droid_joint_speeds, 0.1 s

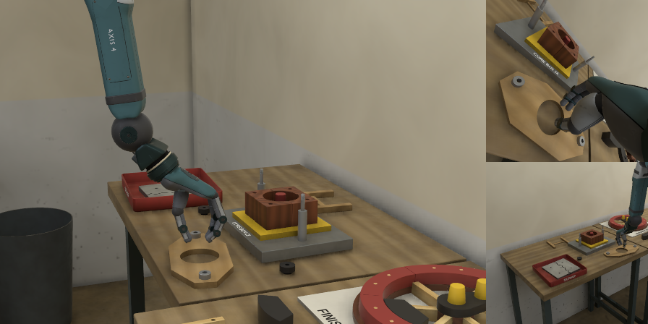R joints 39 62 110 -31 -12, 466 -323 905, -5 -12 -99, 87 -50 2, 25, tips 15 27 124, 24 67 125, 7 67 125. Torso joints 848. Base. Camera -231 -1350 1361, 60 76 -24, 79 -62 0

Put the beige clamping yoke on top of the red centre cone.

[0.00, 0.00, 0.01, -0.01, 0.00, 0.73, 0.000, 0.000, 0.000, 0.001, 0.013, 0.001, 0.000, 0.000, 0.000, 0.000, 0.000, 0.000, 0.00]
